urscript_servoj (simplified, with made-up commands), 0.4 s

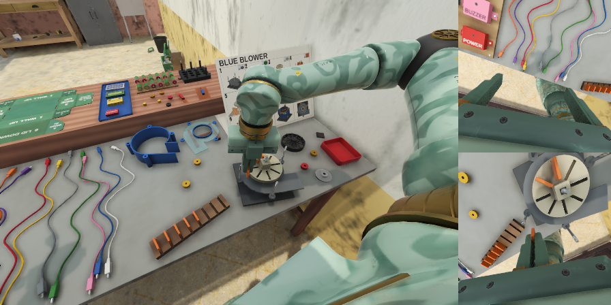R joints 113 61 -109 131 -114 94 70, 370 -234 157, -2 6 -100, -49 -87 -4, 4. L joints 109 64 -80 105 153 -138 95, 448 347 293, 0 0 -100, 0 -100 0, 110. Torso joints 312. Base. Head -31 47. Camera 143 -41 528, 58 -35 -73, -51 -86 0
right: servoj([1.9747, 1.0615, -1.8977, 2.2862, -1.9925, 1.6381, 1.2199])
right: rq_move(246)
left: servoj([1.8985, 1.1218, -1.3886, 1.8300, 2.6666, -2.4130, 1.6638])
left: rq_move(0)
set_torso([0.312])
set_base([0.000, 0.000, 0.0000])
set_head([-0.5409, 0.8206])

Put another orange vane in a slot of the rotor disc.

right: servoj([2.0113, 1.2948, -1.8963, 2.0638, -1.9757, 1.7746, 1.2348])
right: rq_move(255)
left: servoj([1.9002, 1.1214, -1.3895, 1.8294, 2.6677, -2.4149, 1.6652])
set_base([0.000, 0.000, -0.0003])
set_head([-0.5392, 0.8215])
